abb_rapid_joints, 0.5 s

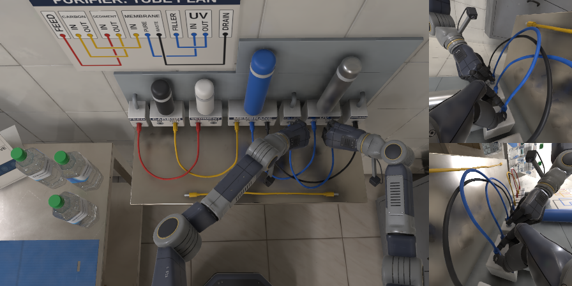R joints 38 49 -42 54 77 -64 -121, 671 -255 102, 69 1 -73, -1 100 0, 2, tips 15 35 125, 16 59 126, 7 45 62, -10 43 56, -22 42 51. L joints -7 58 -57 44 54 -33 -67, 671 -131 102, 68 0 -74, 0 100 0, 1, tips 12 -35 125, 16 -58 126, 6 -45 63, -10 -43 56, -22 -42 51. Torso joints 697. Base. Camera 253 106 1212, 32 0 -95, 0 -100 0
T_ROB_R: MoveAbsJ [37.7,48.5,-41.5,53.8,77.0,-63.5,-121.4], vmax, fine, tool0;
T_ROB_R: g_MoveTo 1.5;
T_ROB_R: Set_thumb [14.7,35.4,124.7];
T_ROB_R: Set_index [15.8,58.7,125.8];
T_ROB_R: Set_middle [6.7,45.2,62.4];
T_ROB_R: Set_ring [-10.1,42.8,55.6];
T_ROB_R: Set_little [-21.9,41.6,50.7];
T_ROB_L: MoveAbsJ [-7.0,57.9,-56.5,44.0,53.6,-33.2,-67.4], vmax, fine, tool0;
T_ROB_L: g_MoveTo 1.2;
T_ROB_L: Set_thumb [12.4,-35.4,124.8];
T_ROB_L: Set_index [15.8,-58.2,126.2];
T_ROB_L: Set_middle [6.2,-45.0,62.6];
T_ROB_L: Set_ring [-10.0,-43.1,55.9];
T_ROB_L: Set_little [-21.8,-41.6,50.8];
Set_torso [697.4];
Set_base [0.0,0.0,0.0];

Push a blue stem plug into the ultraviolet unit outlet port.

T_ROB_R: MoveAbsJ [37.1,49.1,-41.5,53.0,76.8,-63.1,-120.5], vmax, fine, tool0;
T_ROB_R: g_MoveTo 0.0;
T_ROB_R: Set_thumb [16.6,62.6,113.1];
T_ROB_R: Set_index [20.6,32.5,113.8];
T_ROB_R: Set_middle [6.6,45.0,62.7];
T_ROB_R: Set_ring [-10.2,43.1,55.2];
T_ROB_R: Set_little [-21.3,40.8,51.4];
T_ROB_L: MoveAbsJ [-7.8,58.7,-56.1,42.2,54.9,-33.3,-68.4], vmax, fine, tool0;
T_ROB_L: g_MoveTo 0.0;
T_ROB_L: Set_thumb [15.8,-67.3,110.5];
T_ROB_L: Set_index [21.3,-28.1,111.4];
T_ROB_L: Set_middle [6.1,-44.3,63.2];
T_ROB_L: Set_ring [-10.2,-43.3,55.7];
T_ROB_L: Set_little [-21.4,-41.6,50.8];
